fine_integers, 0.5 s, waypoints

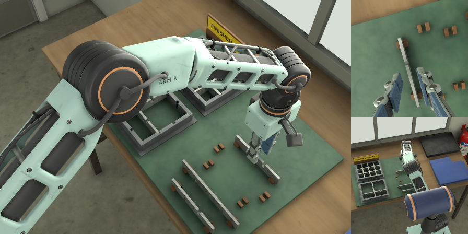R 669 -4 71, 0 -1 -100, -100 2 0, 30. Base. Camera 214 -262 905, 35 45 -82, 79 -62 0
66890,-353,7098,22023,-22366,96,3002,0,0,0

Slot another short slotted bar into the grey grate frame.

66912,-472,4104,21924,-22458,87,3000,-1,0,0
